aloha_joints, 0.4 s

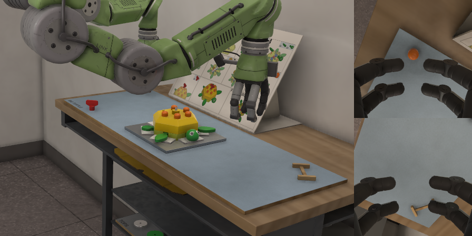R joints 7 -9 62 66 105 165 65, 495 -249 129, 0 0 -100, 84 54 0, 40, tips 19 -28 131, 18 28 131, -18 28 131, -18 -28 131. L joints 19 33 30 28 144 111 -116, 617 379 41, 0 0 -100, 49 -87 0, 23, tips 18 20 131, 18 -19 130, -18 -19 130, -18 19 131. Torso joints 722. Base. Camera -344 -1142 522, 55 77 -31, 82 -57 5
[0.328, 0.580, 0.530, 0.481, 2.516, 1.936, -2.019, 0.18, 0.018, 0.020, 0.131, 0.018, -0.019, 0.130, -0.018, -0.019, 0.130, -0.018, 0.019, 0.131, 0.125, -0.153, 1.075, 1.145, 1.826, 2.880, 1.130, 0.32, 0.019, -0.028, 0.131, 0.018, 0.028, 0.131, -0.018, 0.028, 0.131, -0.018, -0.028, 0.131, 0.722, 0.000, 0.000, 0.000]

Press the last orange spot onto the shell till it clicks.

[0.327, 0.601, 0.477, 0.476, 2.543, 1.882, -1.992, 0.18, 0.018, 0.020, 0.131, 0.018, -0.019, 0.130, -0.018, -0.019, 0.131, -0.018, 0.019, 0.130, 0.124, -0.153, 1.075, 1.145, 1.826, 2.880, 1.130, 0.32, 0.019, -0.028, 0.131, 0.018, 0.028, 0.131, -0.018, 0.027, 0.131, -0.018, -0.028, 0.131, 0.722, 0.000, 0.000, 0.000]
